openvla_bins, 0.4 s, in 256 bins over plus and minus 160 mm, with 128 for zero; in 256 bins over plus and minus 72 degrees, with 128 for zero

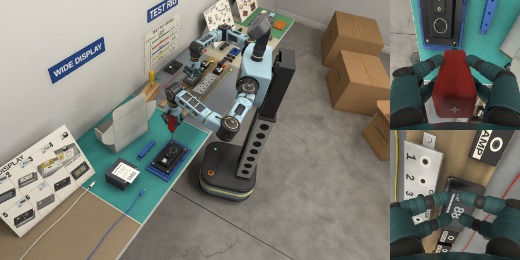R -18 -363 1940, -11 66 74, -97 -22 5, 9, tips 19 -13 109, 19 12 109, -19 13 109, -19 -12 109. L -117 -41 1502, -9 64 76, -90 -39 22, 30, tips 19 23 129, 19 -24 130, -19 -25 131, -19 26 130. Base. Camera 1299, 11 -66 -74

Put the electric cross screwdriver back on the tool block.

128 128 128 128 128 128 19 128 128 128 128 128 128 128 128 128 128 128 128 117 132 109 128 128 129 35 128 128 128 128 128 128 128 128 128 128 128 128 128 128 128
